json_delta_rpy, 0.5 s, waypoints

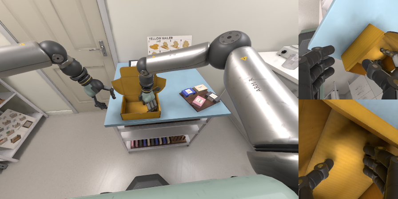R 559 -37 20, 0 -1 -100, -84 -54 0, 53, tips 0 -36 145, 23 35 146, 0 34 146, -23 35 146. L 543 186 118, -3 -40 -92, 55 -77 32, 50, tips 0 35 145, 23 -33 146, 0 -33 146, -23 -33 146. Base. Head -6 47. Camera 131 -6 549, 68 -7 -73, -10 -99 0

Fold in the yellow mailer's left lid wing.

{"right": {"position": {"x": -0.9, "y": 0.3, "z": -11.8}, "rotation": {"roll": 0.1, "pitch": 0.1, "yaw": 0.0}, "thumb": {"thumb_x": 0.0, "thumb_y": 1.0, "thumb_z": 1.0}, "index": {"index_x": 0.0, "index_y": -1.4, "index_z": 0.3}, "middle": {"middle_x": 0.0, "middle_y": 0.5, "middle_z": 0.6}, "ring": {"ring_x": 0.0, "ring_y": -0.4, "ring_z": 0.5}}, "left": {"position": {"x": 16.5, "y": 22.0, "z": 4.2}, "rotation": {"roll": -9.8, "pitch": 11.9, "yaw": 11.8}, "grip": 0.40, "thumb": {"thumb_x": 0.0, "thumb_y": 0.6, "thumb_z": -0.1}, "index": {"index_x": 0.0, "index_y": 0.0, "index_z": -0.3}, "middle": {"middle_x": 0.0, "middle_y": -0.1, "middle_z": -0.1}, "ring": {"ring_x": 0.0, "ring_y": -0.1, "ring_z": -0.1}}, "base": {"forward": 0.0, "left": 0.1, "turn_left": 0.0}}
